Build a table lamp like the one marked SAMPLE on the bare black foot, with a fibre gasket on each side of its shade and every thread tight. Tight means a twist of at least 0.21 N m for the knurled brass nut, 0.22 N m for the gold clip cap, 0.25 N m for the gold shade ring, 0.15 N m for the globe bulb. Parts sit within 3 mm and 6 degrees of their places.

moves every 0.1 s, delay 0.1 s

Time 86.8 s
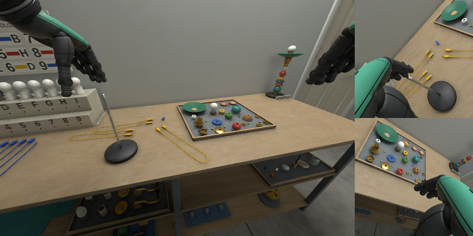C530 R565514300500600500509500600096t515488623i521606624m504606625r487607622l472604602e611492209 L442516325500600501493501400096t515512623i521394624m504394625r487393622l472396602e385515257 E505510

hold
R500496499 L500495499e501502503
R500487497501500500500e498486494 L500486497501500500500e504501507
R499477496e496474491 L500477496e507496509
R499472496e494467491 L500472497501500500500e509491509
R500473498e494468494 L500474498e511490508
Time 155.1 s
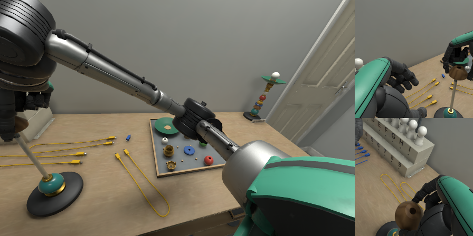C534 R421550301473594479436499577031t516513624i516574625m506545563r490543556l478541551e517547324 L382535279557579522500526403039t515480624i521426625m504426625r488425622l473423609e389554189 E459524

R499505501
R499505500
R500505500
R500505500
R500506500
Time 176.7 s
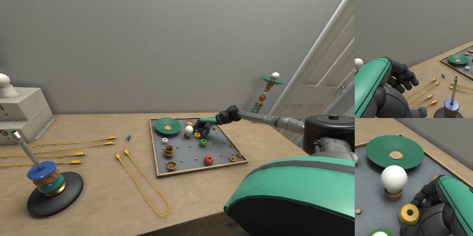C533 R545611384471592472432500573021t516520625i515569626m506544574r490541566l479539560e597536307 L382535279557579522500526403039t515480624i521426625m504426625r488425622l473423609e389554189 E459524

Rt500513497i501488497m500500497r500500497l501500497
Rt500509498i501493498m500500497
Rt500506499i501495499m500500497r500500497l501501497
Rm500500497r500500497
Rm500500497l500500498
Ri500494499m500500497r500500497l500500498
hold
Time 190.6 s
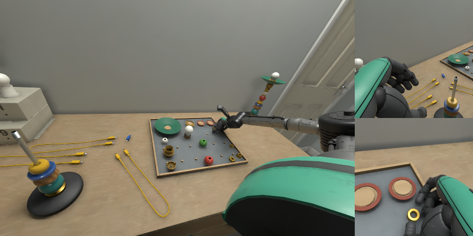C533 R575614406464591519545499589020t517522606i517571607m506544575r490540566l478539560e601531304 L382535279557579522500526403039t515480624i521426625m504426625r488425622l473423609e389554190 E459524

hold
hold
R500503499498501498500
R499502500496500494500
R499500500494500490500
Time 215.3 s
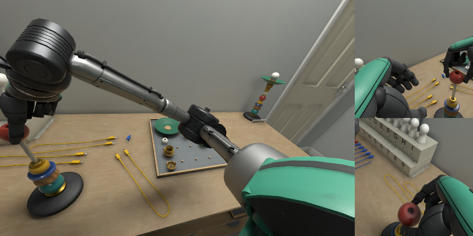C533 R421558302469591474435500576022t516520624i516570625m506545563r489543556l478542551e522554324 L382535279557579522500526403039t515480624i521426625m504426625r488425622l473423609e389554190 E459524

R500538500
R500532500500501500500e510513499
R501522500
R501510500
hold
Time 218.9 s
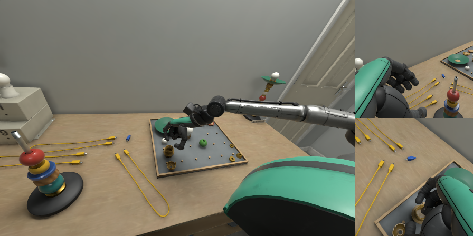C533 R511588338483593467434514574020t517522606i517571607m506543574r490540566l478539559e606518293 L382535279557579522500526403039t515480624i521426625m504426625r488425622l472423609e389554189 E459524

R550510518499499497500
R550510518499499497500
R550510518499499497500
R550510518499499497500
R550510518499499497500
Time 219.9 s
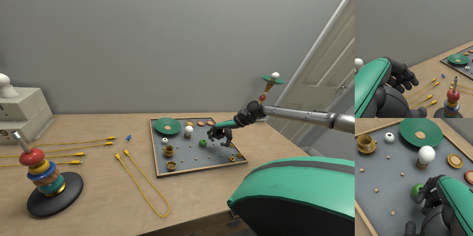C533 R563598356492593464434522572020t517522606i517571607m506543574r490540566l478539559e610519284 L382535279557579522500526403039t515480624i521426625m504426625r488425622l472423609e389554189 E459524

R550511519499499497500
R549511518499499497500
R549510518499499497500
R542508516
R532507512500500498500
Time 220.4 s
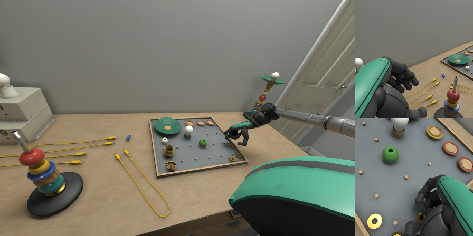C533 R590604365496592462434526570020t517522606i517571607m506543574r490540566l478539559e608525290 L382535279557579522500526403039t515480624i521426625m504426625r488425622l472423609e389554189 E459524

R518504506500500498500
R507501502
hold
hold
R499506498
R498513496
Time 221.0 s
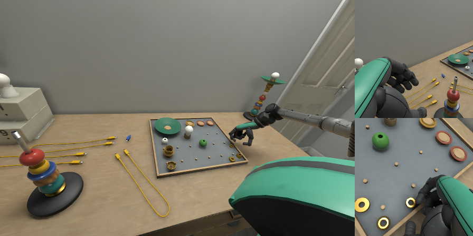C533 R597606368498592462434528570020t517522606i517571607m506543574r490540566l478539559e607527294 L382535279557579522500526403039t515480624i521426625m504426625r488425622l473423609e389554189 E459524

R497515496
R498512497
R500506498
hold
hold
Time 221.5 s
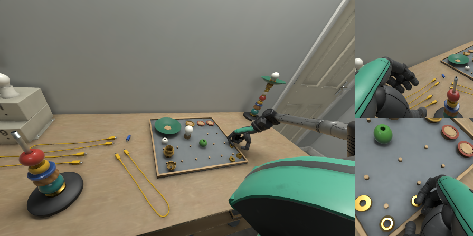C533 R596611366498592462434528570020t517522606i517571607m506543574r490540566l478539559e607528294 L382535279557579522500526403039t515480624i521426625m504426625r488425622l472423609e389554189 E459524

R500500500
hold
R500502500
R500504500
R500506500
R500500500
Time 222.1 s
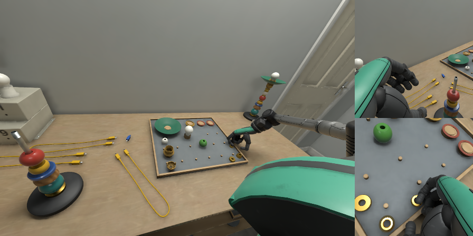C533 R596612366498592462434528570019t517522606i517570607m506543574r490540566l478539559e607528294 L382535279557579522500526403039t515480624i521426625m504426625r488425622l473423609e389554189 E459524

hold
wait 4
Ri500501501
hold
Ri499501501
R498501499
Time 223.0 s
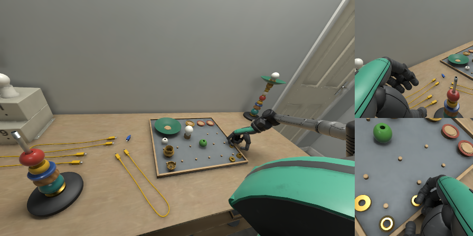C533 R596612366498592462434528570020t517522606i517571607m506543574r490540566l478539559e607528294 L382535279557579522500526403039t515480624i521426625m504426625r488425622l473423609e389554189 E459524

R494501498
R491501498
R490501498
R490501498i499502501
R490501498
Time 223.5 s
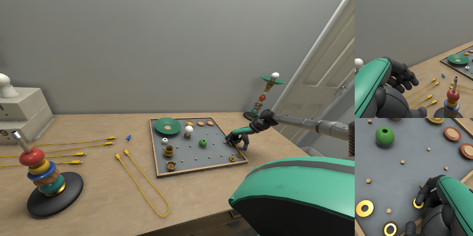C533 R592612365498592462434527570019t517522606i517570607m506543574r490540566l478539559e607528294 L382535279557579522500526403039t515480624i521426625m504426625r488425622l473423609e389554189 E459524

R490501498
R489501498
R489501498i499503501
R490501498
R493501499
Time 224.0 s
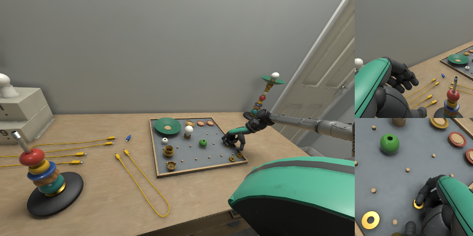C533 R587612365498592462434527570020t517522606i517570608m506543574r490540566l478539559e607527293 L382535279557579522500526403039t515480624i521426625m504426625r488425622l472423609e389554190 E459524

hold
hold
hold
R499493500
R498485501502499501500
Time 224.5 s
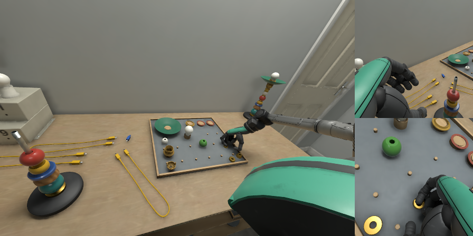C533 R586611364498592462434527570020t517522606i516572608m506543574r490540566l478539559e607526293 L382535279557579522500526403039t515480624i521426625m504426625r488425622l473423609e389554189 E459524

R497487505505498505500i500499500
R496494507508496509500
R495498508509496510500i500498499
R495499508510496510500
R496499507508497508500
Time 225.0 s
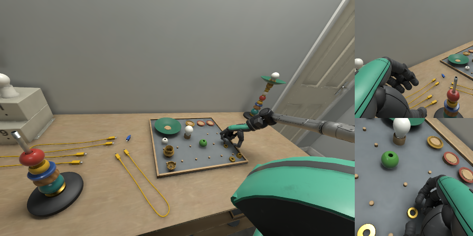C533 R583608368488596473428511569020t517522606i517571608m506543574r490540566l478539559e608527291 L382535279557579522500526403039t515480624i521426625m504426625r488425622l473423609e389554189 E459524

R497499505506498506500
hold
R499500500
hold
hold
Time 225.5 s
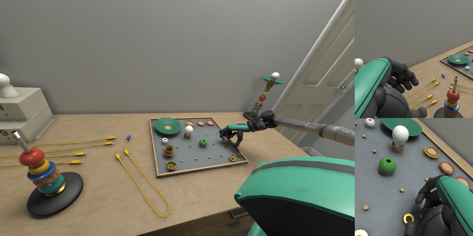C533 R582608370482596479426501567020t517522606i517571608m506543574r490540566l478539559e609529290 L382535279557579522500526403039t515480624i521426625m504426625r488425622l473423609e389554189 E459524

R502509499500499501500
R503517498e500512501
R502518499
R501513500501500500500
R500508500
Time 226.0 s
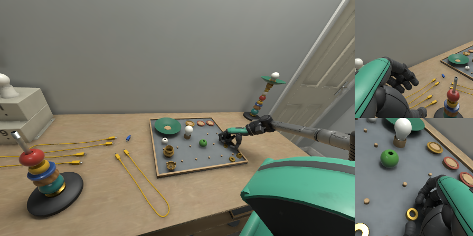C533 R583615369482596479425500566020t517522606i517571608m506543574r490540566l478539559e608533292 L382535279557579522500526403039t515480624i521426625m504426625r488425622l473423609e389554189 E459524

hold
hold
hold
R501501499t500505500i501495500
hold
R500501500i501495500
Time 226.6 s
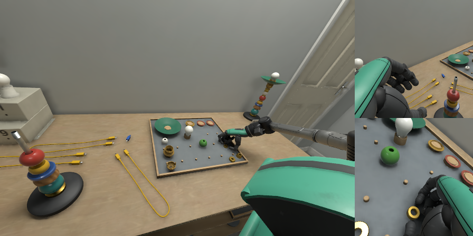C533 R583616369482596480425500566016t517525606i517568608m506543574r490540566l478539559e608533292 L382535279557579522500526403039t515480624i521426625m504426625r488425622l473423609e389554189 E459524

Rt500502500i500495500
Ri500495500
Rt500502500i500495500
Rt500503500i500495500
Rt500501499i500499499
